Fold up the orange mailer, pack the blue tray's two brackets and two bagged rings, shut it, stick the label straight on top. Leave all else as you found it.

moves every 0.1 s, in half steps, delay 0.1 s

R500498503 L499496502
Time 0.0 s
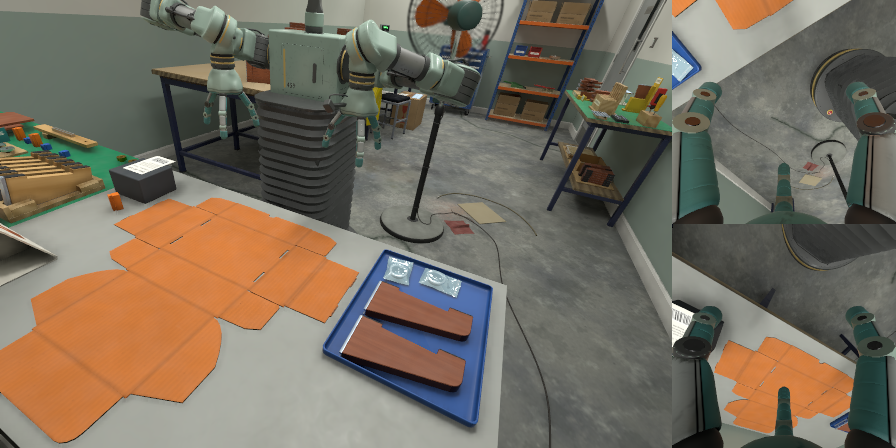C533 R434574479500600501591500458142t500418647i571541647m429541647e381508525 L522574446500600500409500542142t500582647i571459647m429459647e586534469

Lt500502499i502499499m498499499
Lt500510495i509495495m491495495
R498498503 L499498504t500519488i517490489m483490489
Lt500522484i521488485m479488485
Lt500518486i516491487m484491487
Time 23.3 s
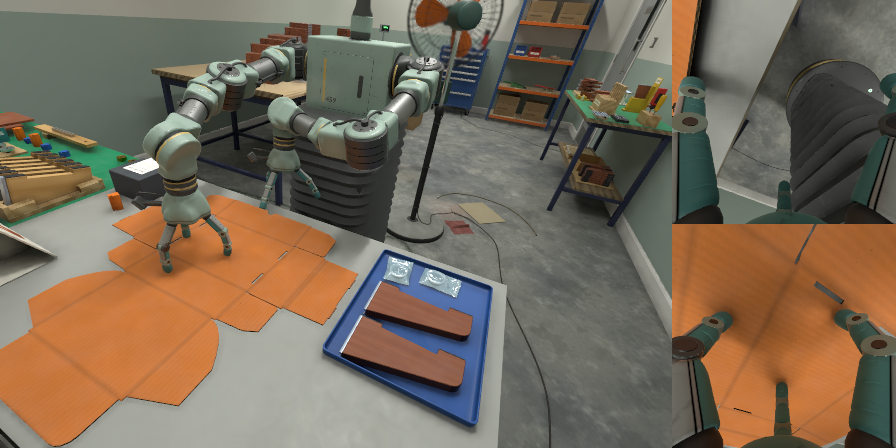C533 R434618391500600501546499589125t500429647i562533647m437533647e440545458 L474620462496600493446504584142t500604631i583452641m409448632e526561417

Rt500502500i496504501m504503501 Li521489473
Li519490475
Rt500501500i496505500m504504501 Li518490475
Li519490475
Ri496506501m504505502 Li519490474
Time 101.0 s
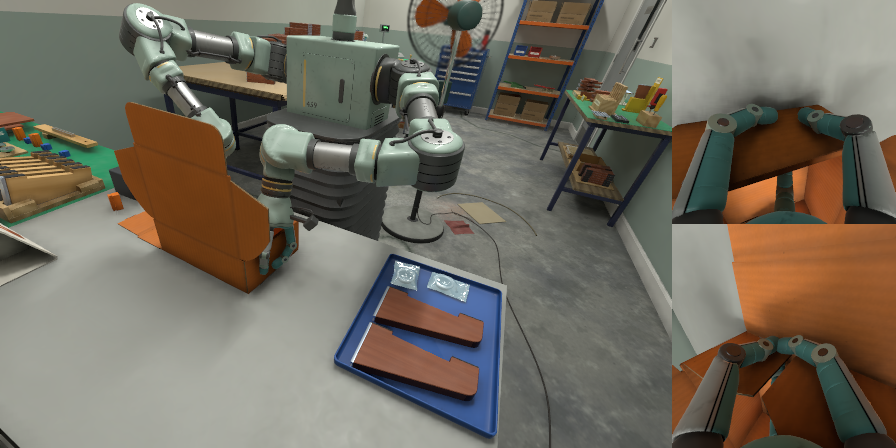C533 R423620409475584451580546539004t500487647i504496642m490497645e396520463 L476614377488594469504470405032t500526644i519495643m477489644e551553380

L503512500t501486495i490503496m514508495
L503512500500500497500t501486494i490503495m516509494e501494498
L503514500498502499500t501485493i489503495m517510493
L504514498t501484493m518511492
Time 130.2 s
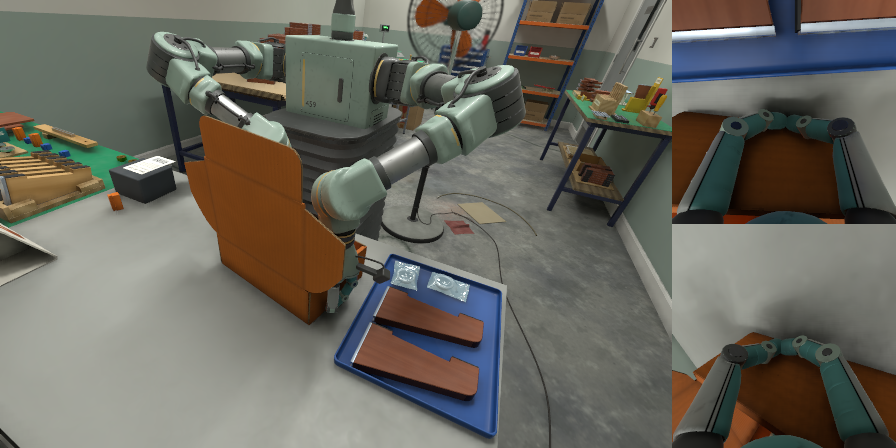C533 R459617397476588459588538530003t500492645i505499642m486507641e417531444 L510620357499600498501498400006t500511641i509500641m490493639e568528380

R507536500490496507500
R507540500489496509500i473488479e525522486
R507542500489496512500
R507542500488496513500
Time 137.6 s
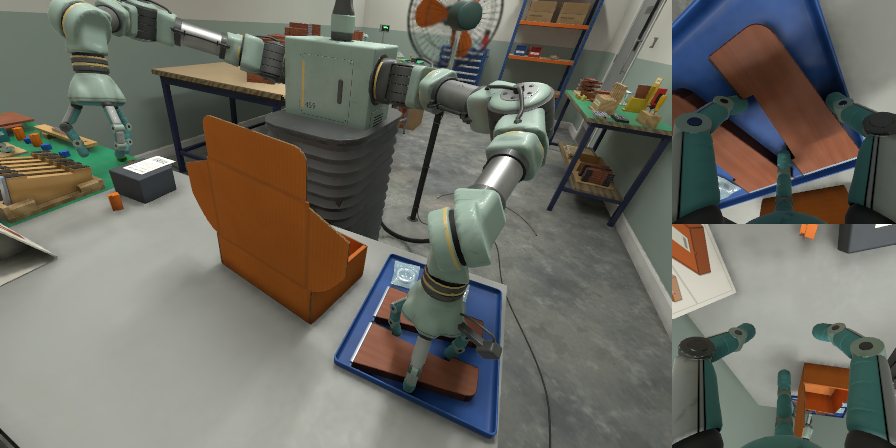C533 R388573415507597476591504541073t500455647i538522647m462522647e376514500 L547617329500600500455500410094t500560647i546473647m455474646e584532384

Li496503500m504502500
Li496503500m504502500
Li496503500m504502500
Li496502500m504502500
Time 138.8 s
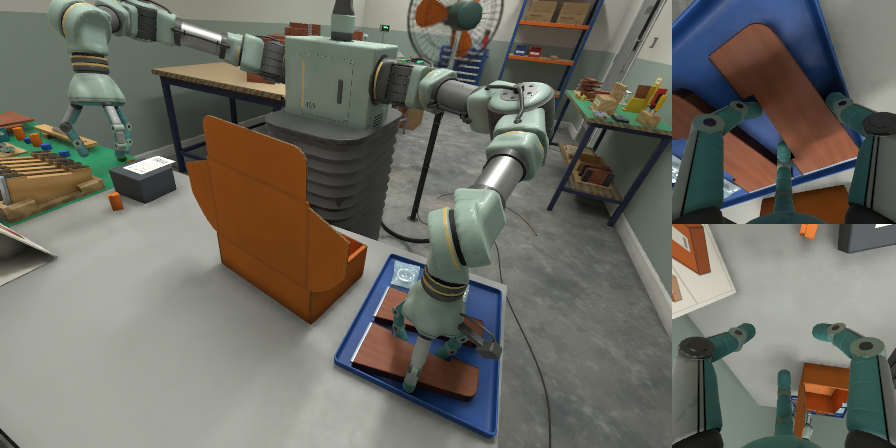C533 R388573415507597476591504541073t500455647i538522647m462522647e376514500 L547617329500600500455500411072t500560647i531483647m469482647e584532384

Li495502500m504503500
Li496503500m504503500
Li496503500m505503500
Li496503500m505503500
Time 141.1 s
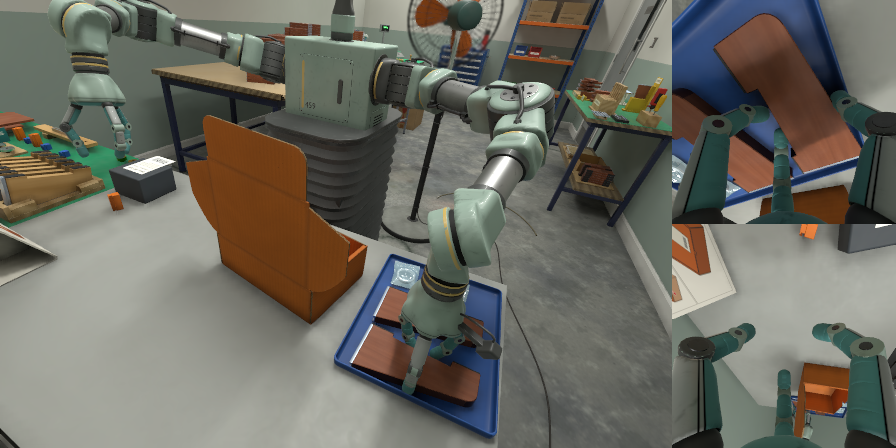C533 R388573415507597476591504541073t500455647i538522647m462522647e376514500 L547617329501600500455500410056t500565646i524486646m489489648e584532384

Lm506508498
Lm506508498
Lt500485500i492505497m510511492
Lt500476499i483510492m518516485
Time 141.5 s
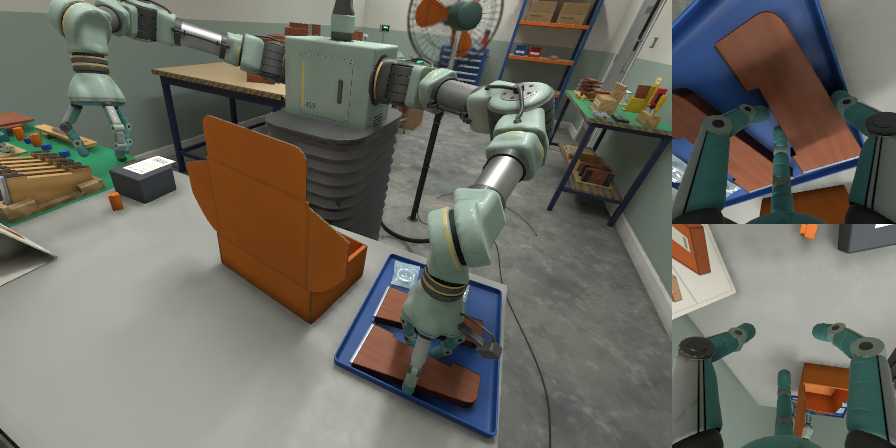C533 R387573415507597476591504541073t500455647i538522647m462522647e376514500 L547617329501600500455500410054t500565646i524486646m492490649e584532384

Lt500470498i477513488m523520479
Li484509491m518521482
Li489509494m512520487
hold
Li490510494m511521488
hold
L500494503
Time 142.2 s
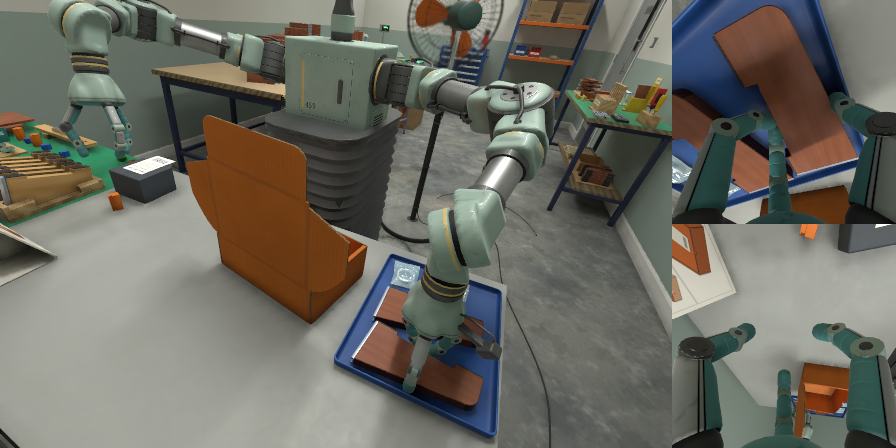C533 R388573415507597476591504541073t500455647i538522647m462522647e376514500 L547617329501600500455500411043t500562646i513491642m501489644e584532384

L500488503
L500476503
L500460503i491511493m510522487
L499446502
L499448504
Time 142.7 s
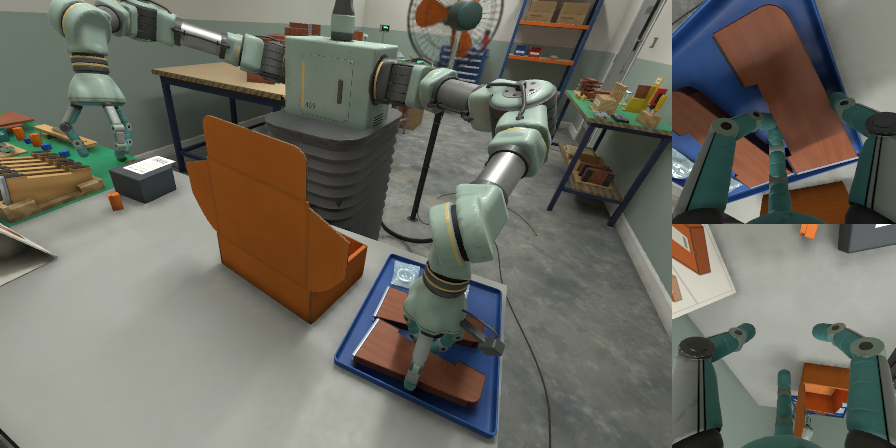C533 R388573415507597476591504541073t500455647i538522647m462522647e376514500 L547614329500600500455500410043t500562646i513491642m501489644e585530384

L499458504
Li491512494m509523488
hold
hold
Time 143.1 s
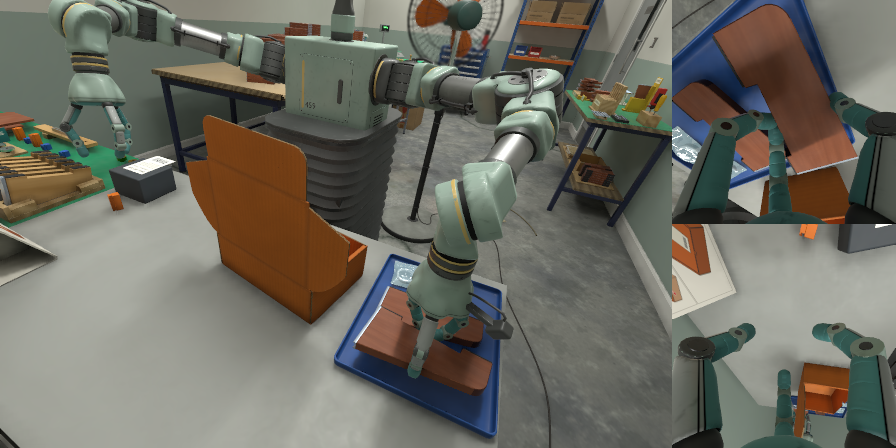C533 R388573415507597476591504541073t500455647i538522647m462522647e376514500 L547607329501600500455500411043t500562646i513491643m501490644e586527385

hold
L496486512
L494474525499502502500i493512493m508523488
L488454548499504502500
L483438569500506500500
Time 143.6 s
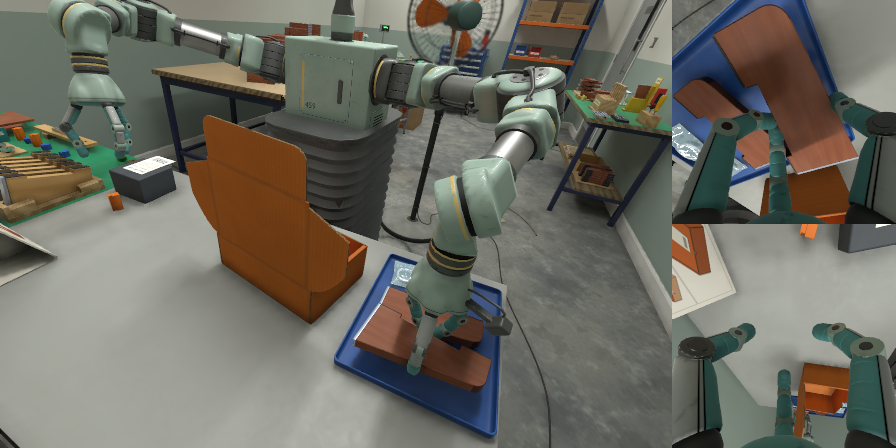C533 R388573415507597476591504541073t500455647i538522647m462522647e376514500 L547606330500600500455500411043t500562646i513491643m501490644e587526385

L471430585500508500500
L462432591500510500500i493512494m507523489
L444450588500510500500
L430466585500510500500
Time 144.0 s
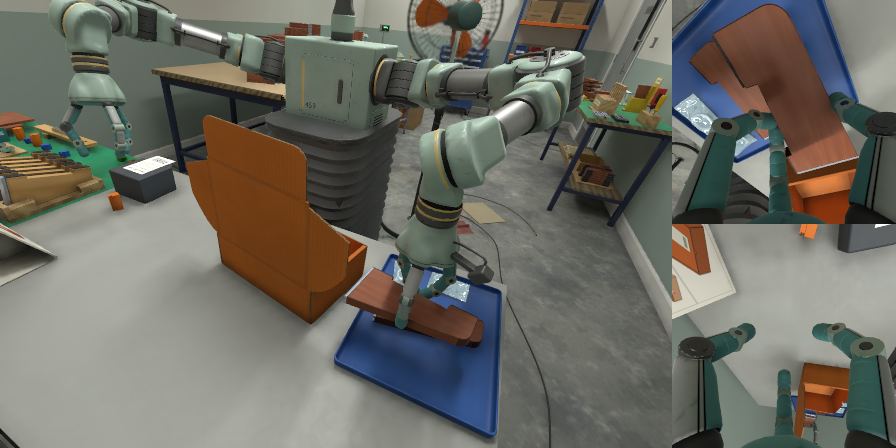C533 R388573415507597476591504541073t500455647i538522647m462522647e376514500 L542595344500600499451499413043t500562646i513491642m501490644e594519389

L413482580503508500500
L406492580502508501500t500473498i494513494m506523489
L403496578502508501500
L401498579500510500500
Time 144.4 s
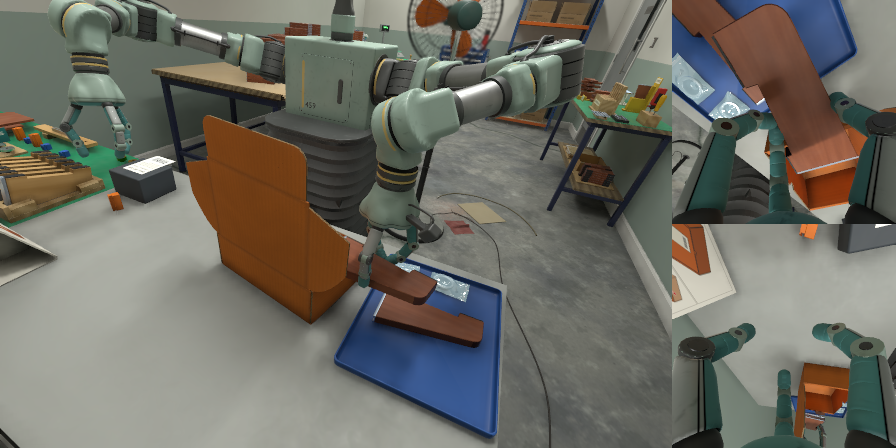C533 R387573415507597476591504541073t500455647i538522647m462522647e376514500 L528591358500600500446500416043t500562646i513491642m501490644e590516388

L400496578500510500500i495513494m505523490
R500496503 L401498579500510500500e412488479
L401496577500508503500
L404498576502508501500i495512495m504523491
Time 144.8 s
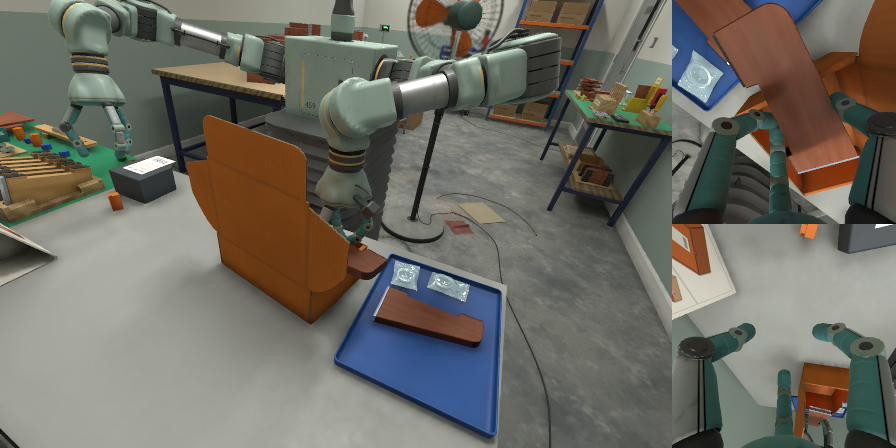C533 R387573415507597476591504541073t500455647i538522647m462522647e376514500 L510591372501600499441500419043t500563645i514492642m501490644e577514384

L414510569502508501500
L429528558
L456554537499504502500
L479576519
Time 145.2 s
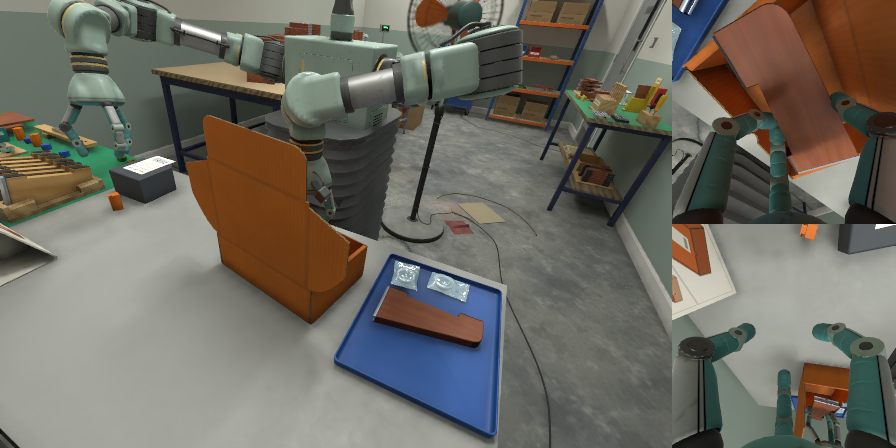C533 R387573415507597476591504541073t500455647i538522647m462522647e376514500 L494594384501600500438501422043t500563645i513492642m501491644e562514382

L495590507i496513495m504523491
L500590503
L503576502
L502556501
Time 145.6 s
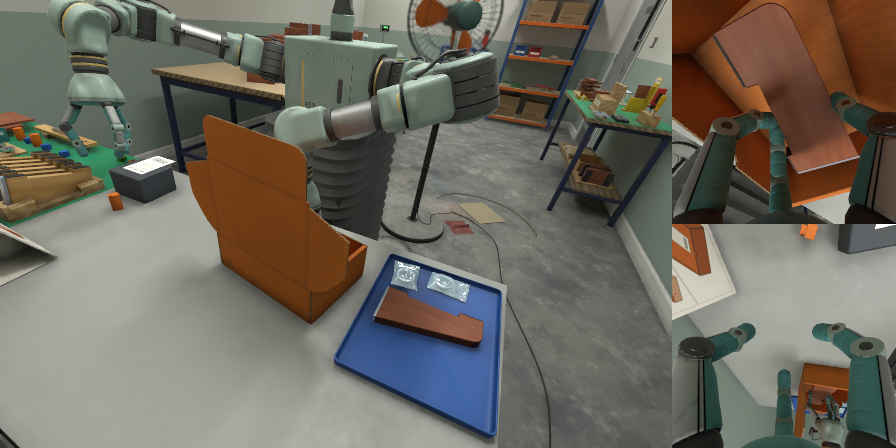C533 R387573415507597476591504541073t500455647i538522647m462522647e376514500 L491609386501600500437500422043t500563645i514492642m501491644e556524380

L502532501i497513495m503522492
L502518501
hold
hold
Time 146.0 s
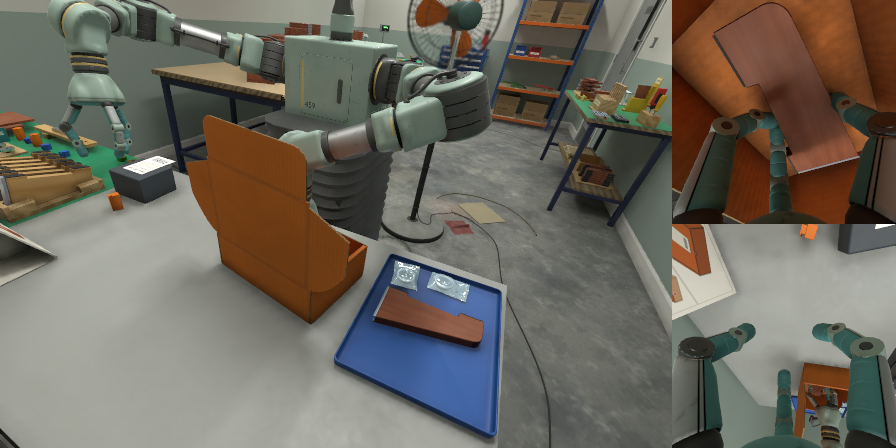C533 R387573415507597476591504541073t500455647i538522647m462522647e376514500 L491617386500600500437500422043t500563645i514492642m501491644e555529379

hold
hold
hold
L503496500
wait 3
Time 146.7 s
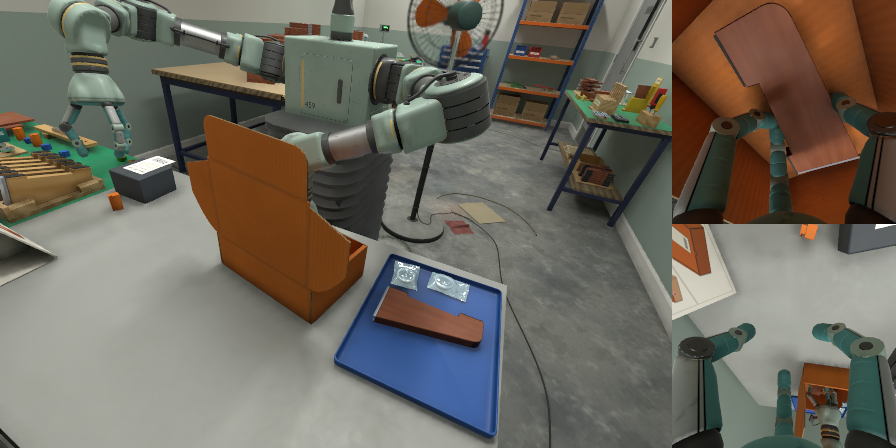C533 R387573415507597476591504541073t500455647i538522647m462522647e376514500 L491617386500600500437500422043t500563645i514492642m501491644e555530379

L503498502t500479500i495506497m504515494
L503500502t500493500i499503499m501505498
Lt500501500i501500500m499500500
L502498501t500502500i502500500m498500500
Lt500503500i503499500m497499500
L502494501t500503500i504498500m496499500
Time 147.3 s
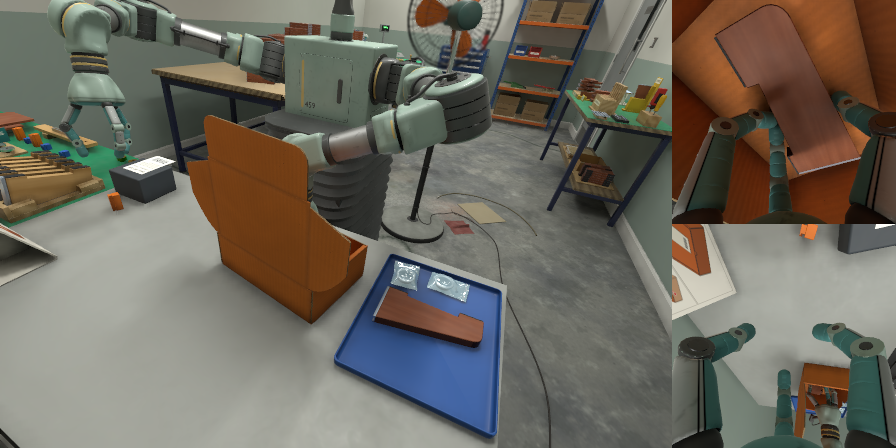C533 R387573415507597476591504541073t500455647i538522647m462522647e376514500 L492618386500600500437500422047t500566645i515491643m500489645e556530379

Lt500508500i521488503m478491501
L502494501t500514500i532482503m462486501
Lt500514500i533481502m455482501
Lt500507501m465485500
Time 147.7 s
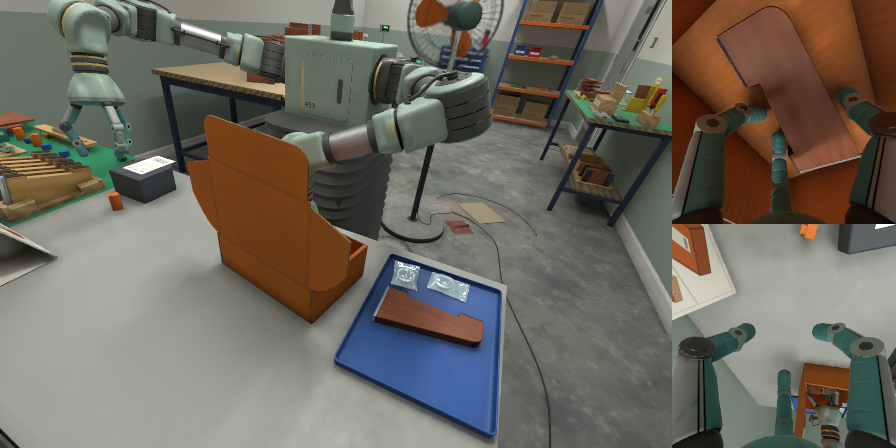C533 R387573415507597476591504541073t500455647i538522647m462522647e376514500 L492617386500600500437500422077t500575645i533481646m480482646e556530379

Lt500500501i511493500m480491500
Lt500495501
Lt500493501
L502496501t500493500m498500500
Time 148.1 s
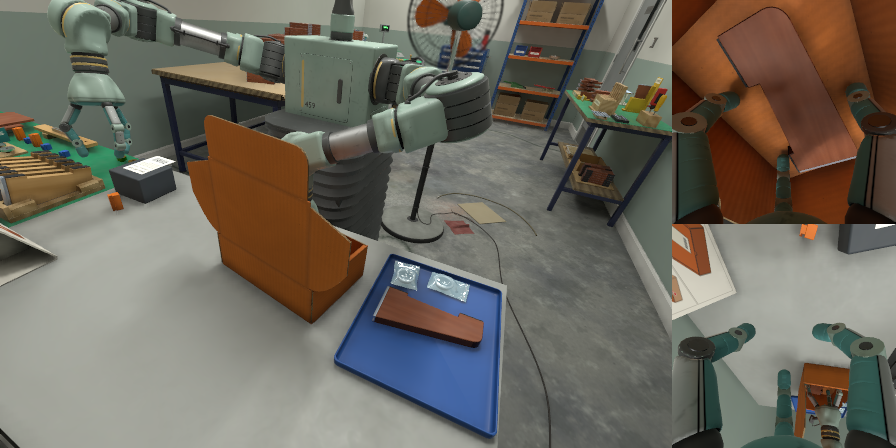C533 R387573415507597476591504541073t500455647i538522647m462522647e376514500 L492617386500600500437500422120t500578647i555468647m446468647e556529379

L502484501t500493500
L502466501t500491500i501499500m498500500
L502436501t500496500i500501500m500501500
L502410501t500494501i495503501m505503501e507444507
L506398499500498500500t500497500i502499500m499499500e512434511
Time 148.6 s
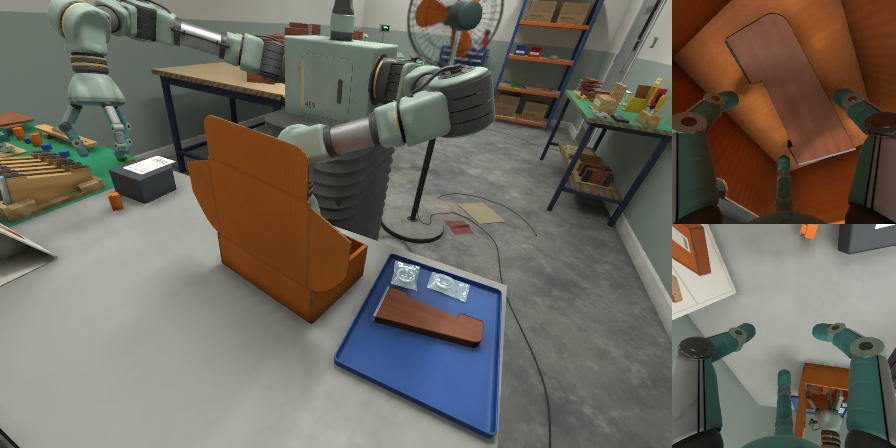C533 R387573415507597476591504541073t500455647i538522647m462522647e376514500 L492612386500600500437500422115t500568647i555468647m444468647e557526379

L512400497500492500500
L528426485501482498500
L543452474500472500500i500500499m499500500
L557478465500464500500t500496500i494504500m505503500
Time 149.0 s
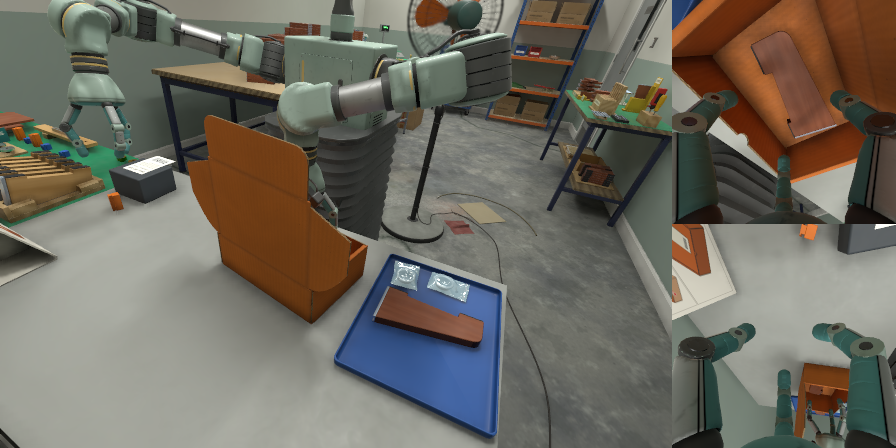C533 R387573415507597476591504541073t500455647i538522647m462522647e376514500 L493595385500600499441499420114t500565647i556467647m444468647e561515382

L565490461500458500500t500499500i499501500m501501500
L566496459500456500500t500495500i494503501m505503500
L566498459500456500500t500500499i501499500m499499500
L566498459500456500500t500501500
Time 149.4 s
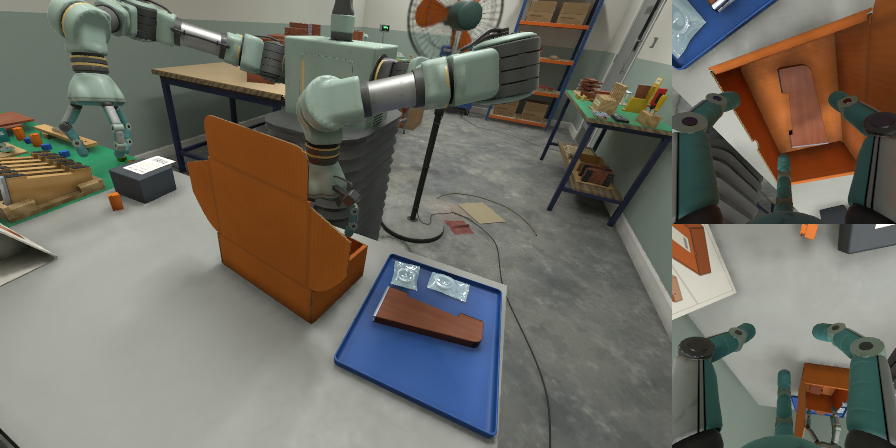C533 R387573415507597476591504541073t500455647i538522647m462522647e376514500 L504593378500600500462500408108t500563647i553470647m447469647e572515383

L566498459500456500500t500501500
L566498459500456500500
L568498460500456500500
L568498460500456500500
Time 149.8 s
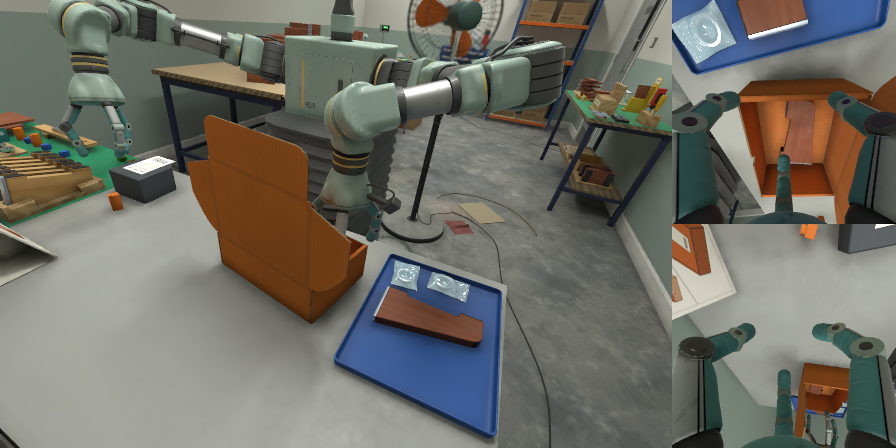C533 R387573415507597476591504541073t500455647i538522647m462522647e376514500 L515593370500600500488500401109t500563647i554469647m446469647e583517385

L566498459500456500500t500499500i499500500m501501499e541504515
L566496459498456499500
L566496459498456499500
L565498461498456499500
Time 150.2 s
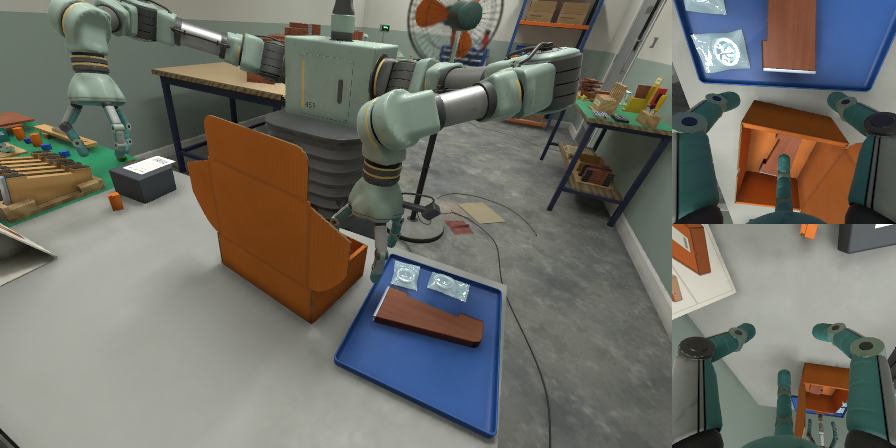C533 R387573415507597476591504541073t500455647i538522647m462522647e376514500 L527593363500600500516500401108t500562647i554469647m447469646e592518388

L565498461500456500500i499501500m501501500
L566496459500456500500m501500500
L566498459500456500500
L565504461500456500500
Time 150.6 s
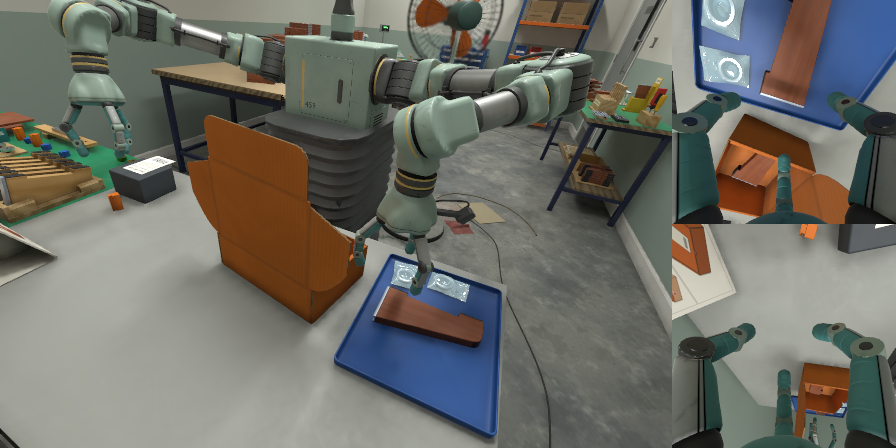C533 R387573415507597476591504541073t500455647i538522647m462522647e376514500 L539593355500600500542500409106t500562647i553469647m447470646e599520391

L561512463498458499500
L551514470498464499500
L538512478498472499500
L521506488500484500500
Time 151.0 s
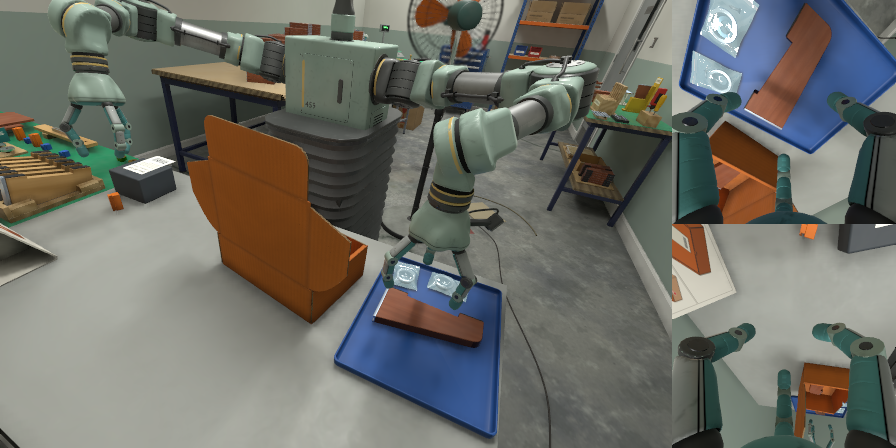C533 R388573415507597476591504541073t500455647i538522647m462522647e376514500 L550595348500600500564500423106t500562647i553469647m447469646e603523393

hold
L502496501
hold
hold
hold
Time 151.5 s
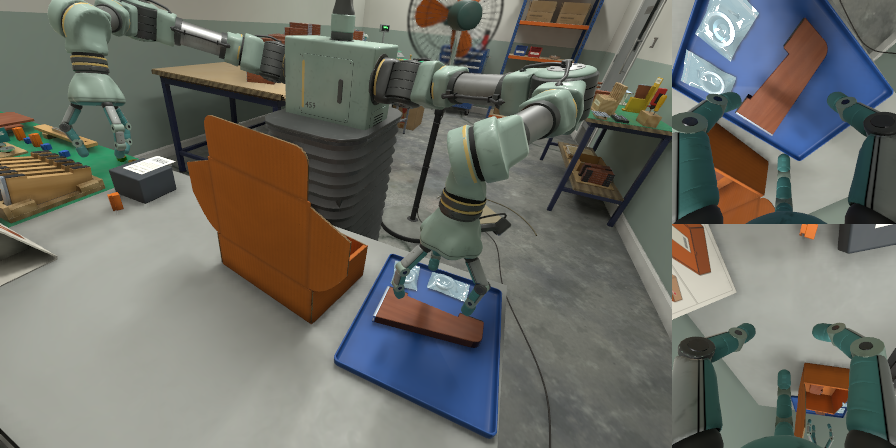C533 R387573415507597476591504541073t500455647i538522647m462522647e376514500 L553596346500600500569500428106t500562647i553469647m447469646e604524394

hold
L498496503
hold
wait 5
L502512501
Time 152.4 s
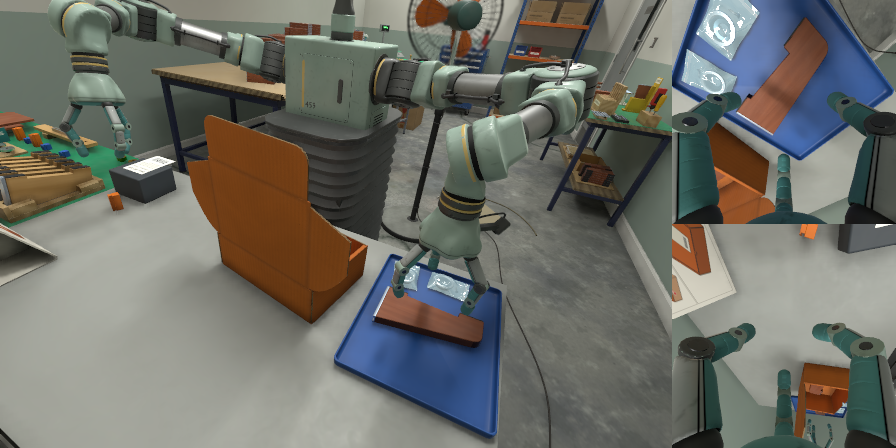C533 R387573415507597476591504541073t500455647i538522647m462522647e376514500 L553596346500600500569500428106t500562647i553469647m447469646e604524394

L502532501
L503560500500498500500
L502578497
L502582497
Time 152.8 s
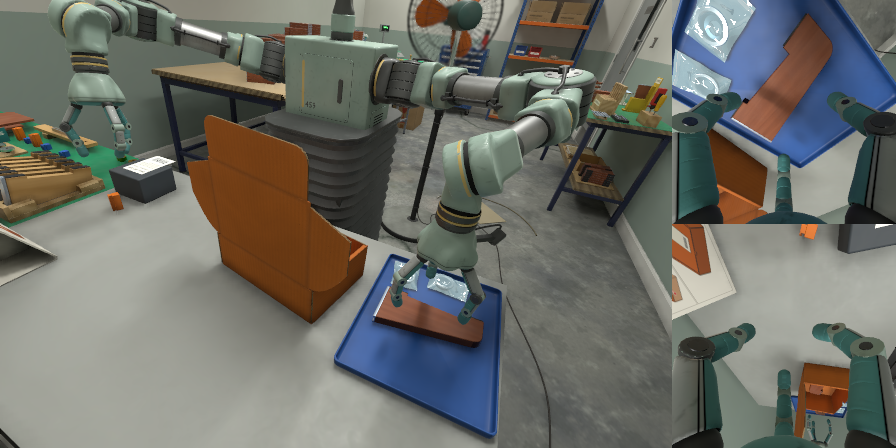C533 R387573415507597476591504541073t500455647i538522647m462522647e376514500 L553603346500600500570500428106t500562647i553469647m447469646e604526393

L501572498
L502552501e484520488
L500534503
L500516503
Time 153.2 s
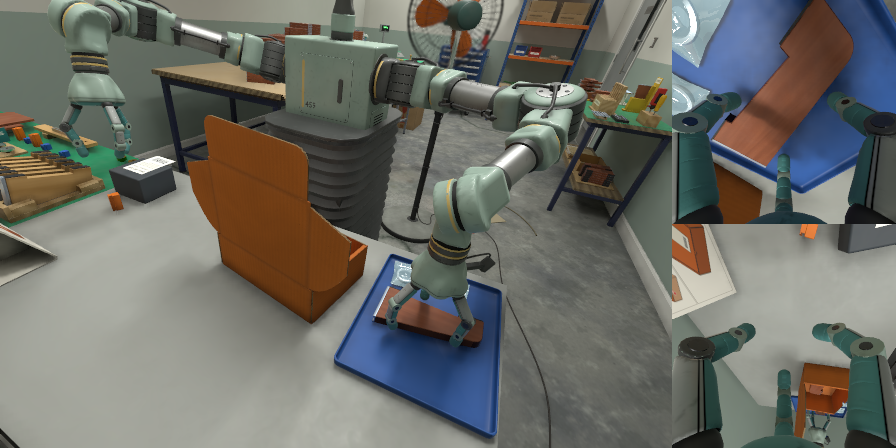C533 R388573415507597476591504541073t500455647i538522647m462522647e376514500 L553615345500600500570500428106t500562647i553469647m447469646e602532391

hold
L502498501
Lt500496500i496502500m504503500
Lt500495500i496503500m505503500
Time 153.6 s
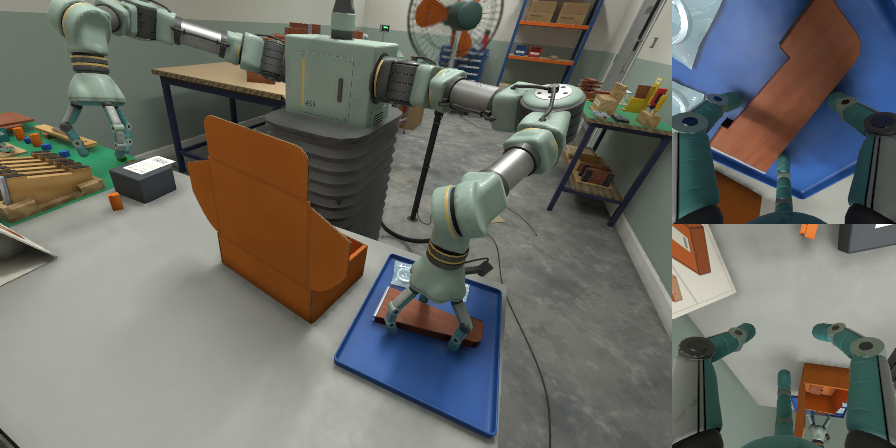C533 R387573415507597476591504541073t500455647i538522647m462522647e376514500 L553617345500600500570500428106t500561647i553469647m448470646e601533391

Li496503500m505503500
Lt500497500i496503500m505503500
Li496502500m505503500
Lt500498500i495502500m505503500
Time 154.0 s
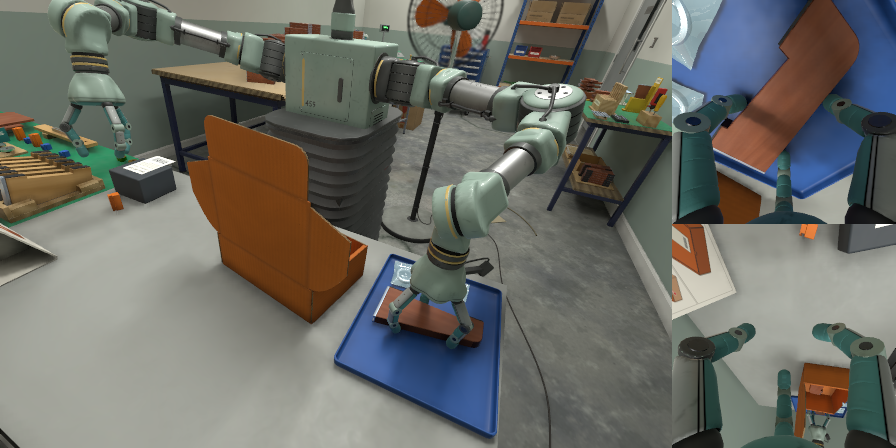C533 R387573415507597476591504541073t500455647i538522647m462522647e376514500 L553617345500600500570500428094t500556646i548473647m454473646e601532391

Lt500497500i500499500m505503500
Lt500496500i501500500m505502500
Lt500496500m500499500
Lt500495500
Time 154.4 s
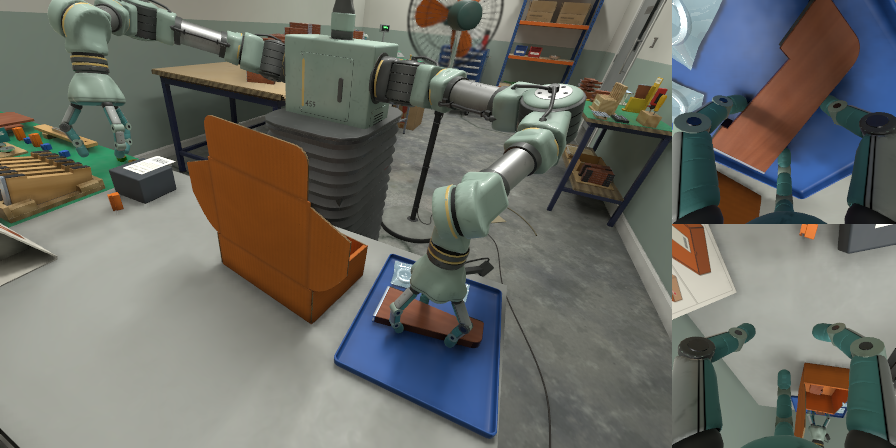C533 R387573415507597476591504541073t500455647i538522647m462522647e376514500 L553617345500600500570500428088t500553646i547473647m458476646e601532391

Lt500495500
Lt500495500
Lt500495500
Lt500495500i499500500
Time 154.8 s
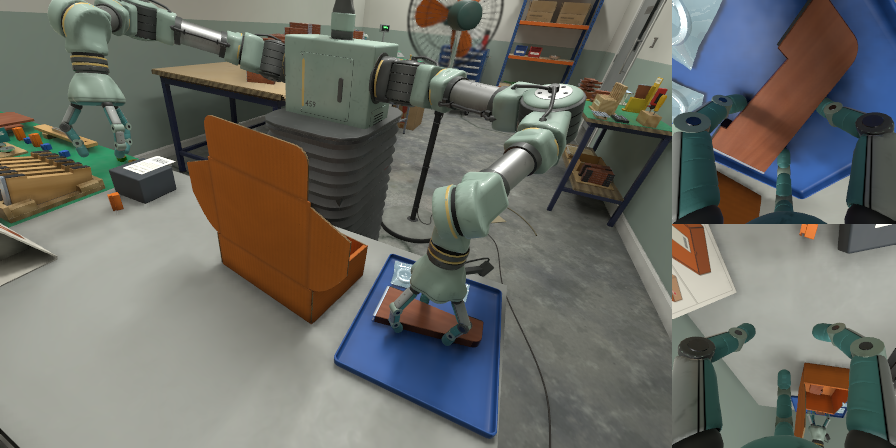C533 R388573415507597476591504541073t500455647i538522647m462522647e376514500 L553617345500600500570500428086t500547647i548473647m457475646e601532391

Li493503500m506503500
Lt500490498i482510498m516509498
Lt500483496i473516495m525515494
Lt500482496i471517494m523512494
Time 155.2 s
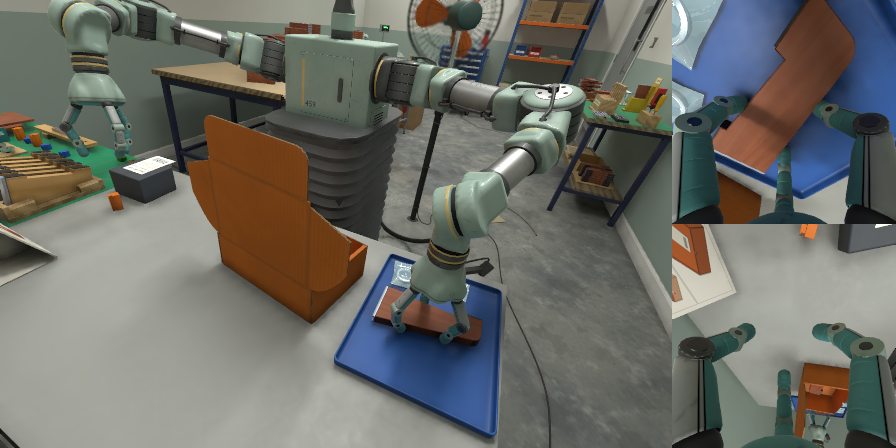C533 R388573415507597476591504541073t500455647i538522647m462522647e376514500 L553617345500600500570500428076t500542646i546473646m463481646e601532391

Lt500480495i466521491m522506494
Li468522492m518498497
Li470522493m518494497
Li471523493m519493497
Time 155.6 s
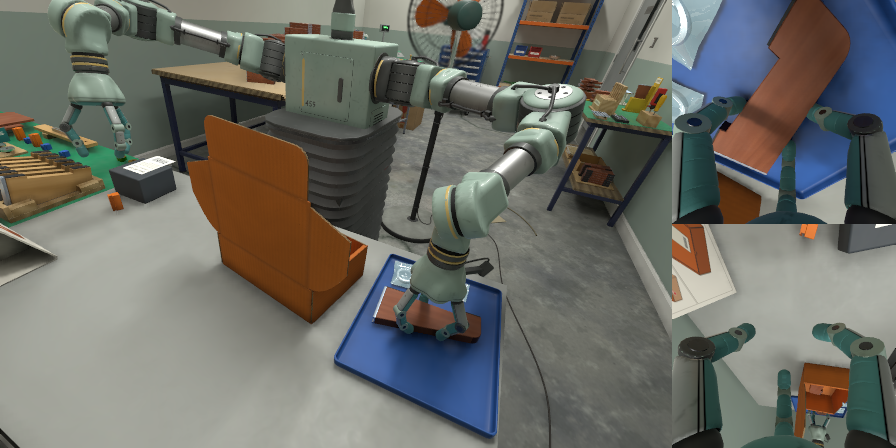C533 R387573415507597476591504541073t500455647i538522647m462522647e376514500 L553617345500600500570500428065t500535645i546472646m469490644e601533391

Lt500486496i471524492m519493496
hold
L500496503t500488496m518494495
L500488503
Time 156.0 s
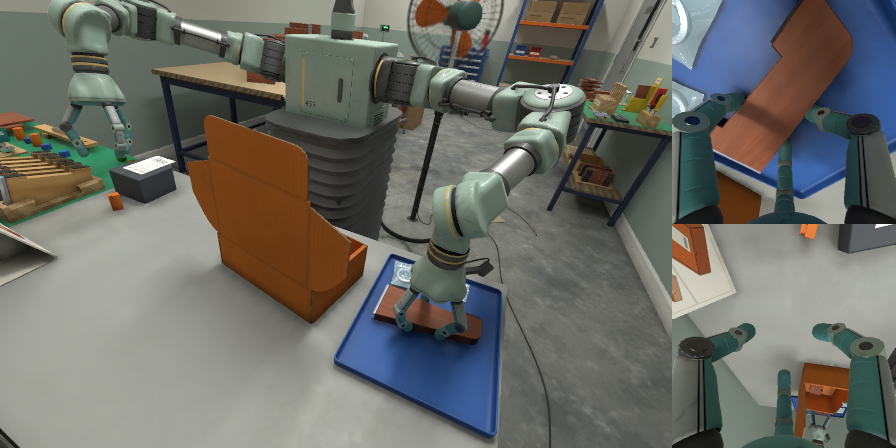C533 R387573415507597476591504541073t500455647i538522647m462522647e376514500 L553617345500600500570500428065t500534645i550473646m472486645e601533391

L500476503t500487496i464518493m515508494
L499458502
L499448502
L500448503i467521492m515499496
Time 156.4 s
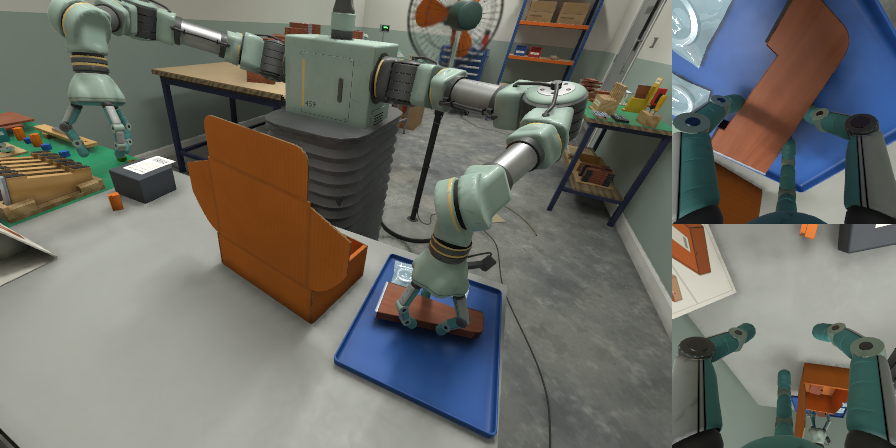C533 R388573415507597476591504541073t500455647i538522647m462522647e376514500 L553613345500600500570500428061t500532645i548471647m473493643e602531392

L499460504i469523492m516495496
L499476504
Li469524492m516494496
hold
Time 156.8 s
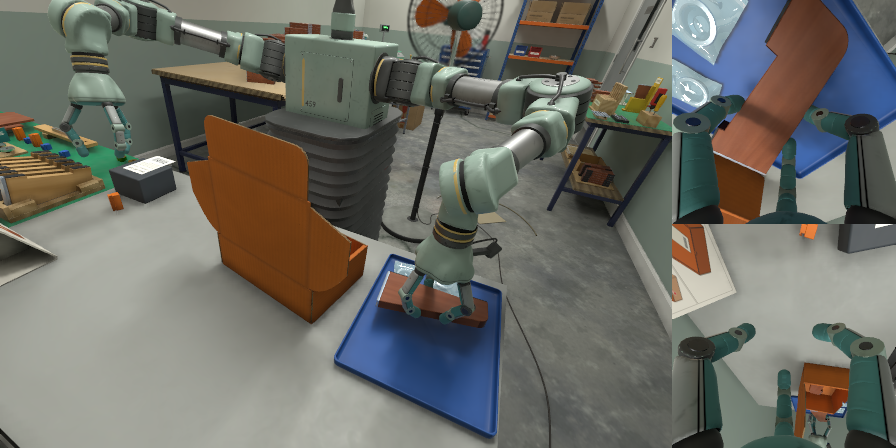C533 R388573415507597476591504541073t500455647i538522647m462522647e376514500 L553607346500600500570500428061t500532645i548471647m473492643e603529392

hold
L492480504i468524492m516494496
L483462510500502500500
L464434519500504500500i468524492m516493496
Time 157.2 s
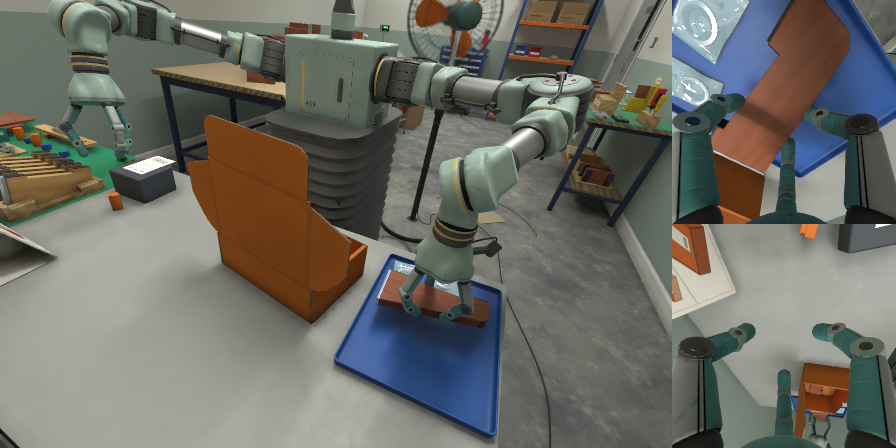C533 R388573415507597476591504541073t500455647i538522647m462522647e376514500 L553606346500600500570500428061t500532645i550473646m474491643e603528392

L450420528501506498500
L430424539500508500500
L417442547500508500500e456464483
L402468555500508500500m514493497
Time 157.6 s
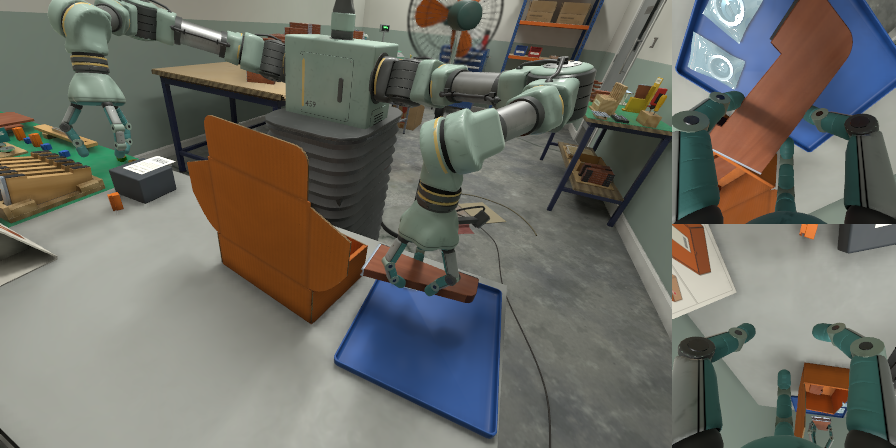C533 R388573415507597476591504541073t500455647i538522647m462522647e376514500 L543594351500600500567500426061t500532645i552474646m476490643e601523392

L394484559501508498500
L390494561500508500500
L390496561500508500500
L390498561500508500500
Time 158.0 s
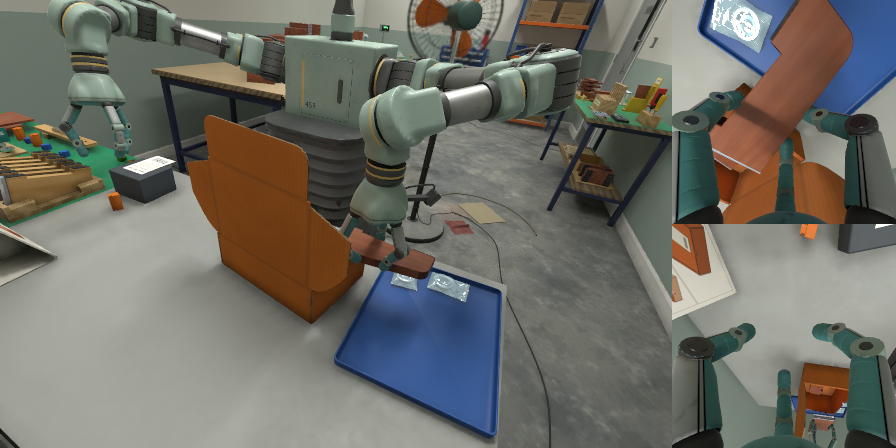C533 R387573415507597476591504541073t500455647i538522647m462522647e376514500 L524591360501600500563499423061t500531645i552474646m476490643e590519387

L389496563502508501500
L390498561502508501500e400494478
L390498561502508501500i463518493m511503496e397492483
L394500559500508500500
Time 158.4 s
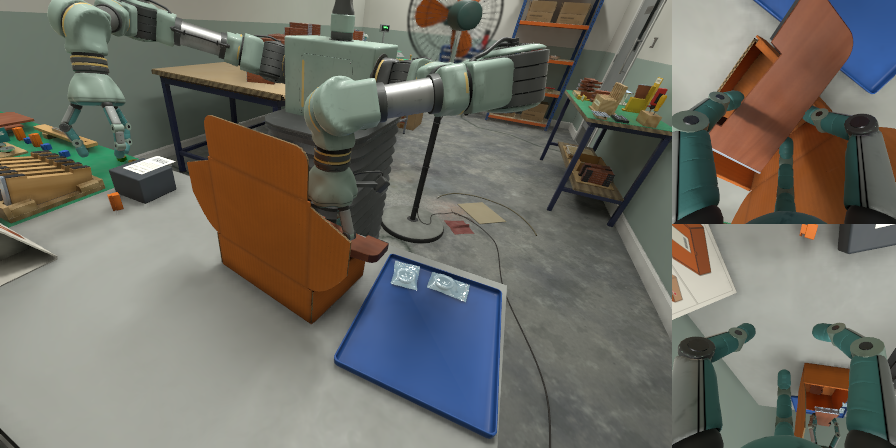C533 R387573415507597476591504541073t500455647i538522647m462522647e376514500 L504591371501600500559500419061t500531645i552474646m476490643e575518383

L402506555500506500500
L425528543500506500500i467522493m514499496
L449554530i469524493m515497496
L477576515
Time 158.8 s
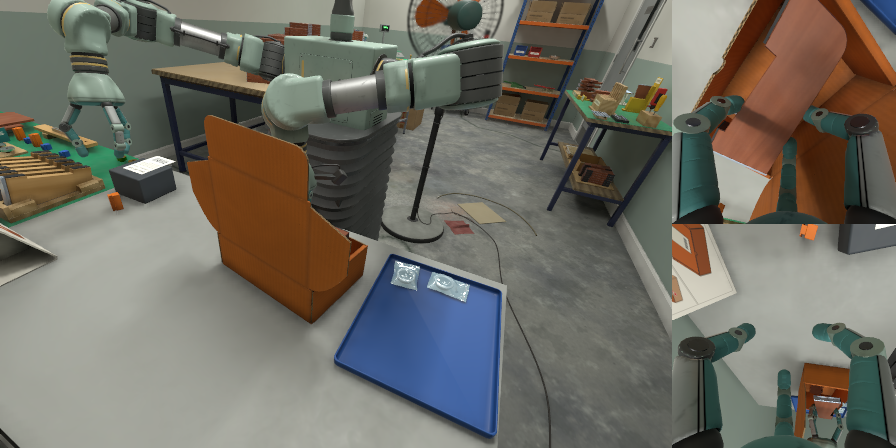C533 R387573415507597476591504541073t500455647i538522647m462522647e376514500 L488595380501600500556499417061t500531645i548471647m474493643e557518381

L493584507i470524492m516496496
L502574501
L502556501
L503534502
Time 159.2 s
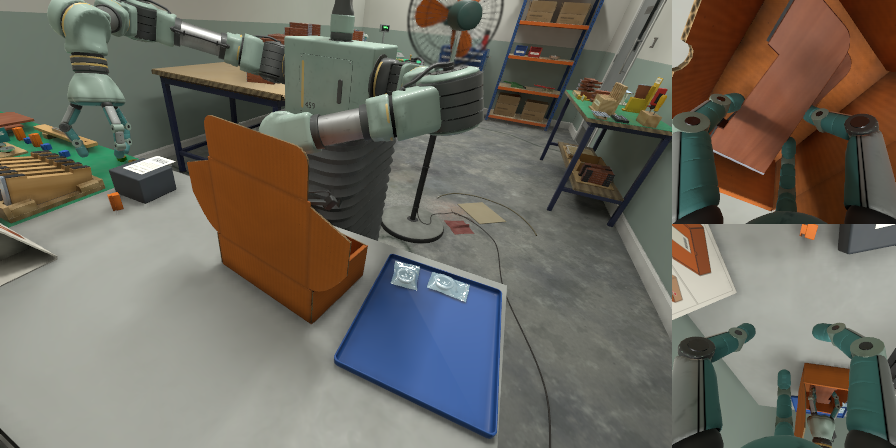C533 R387573415507597476591504541073t500455647i538522647m462522647e376514500 L485610381501600500556500417060t500531645i550473646m475492643e552529379

L502520501i468524492m515495496
L502506501499500502500
hold
hold
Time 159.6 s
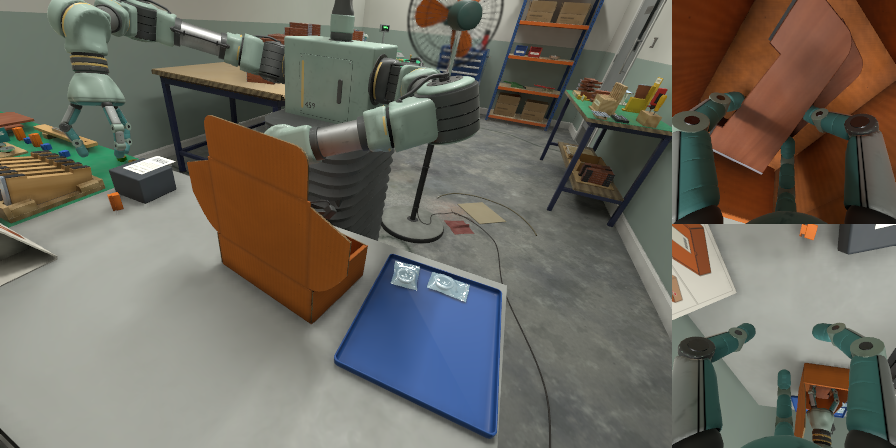C533 R387573415507597476591504541073t500455647i538522647m462522647e376514500 L485613381500600500556500417061t500531645i551474646m476492643e552531379

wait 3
L504498501
hold
Li467524492m514495496
hold
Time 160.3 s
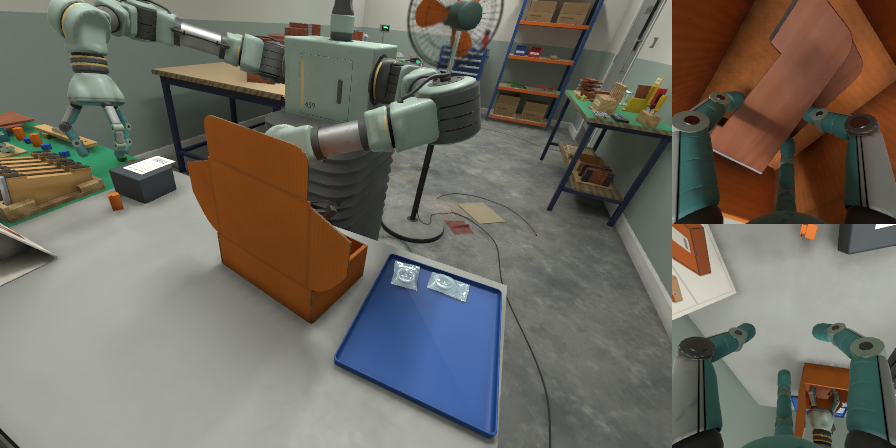C533 R387573415507597476591504541073t500455647i538522647m462522647e376514500 L486613381500600500556500417061t500531645i551474646m476492643e552531379

hold
L502498501t500495498i483512498m506500498
Lt500501500i499500500m500501500
Lt500501500i500499500m498499500
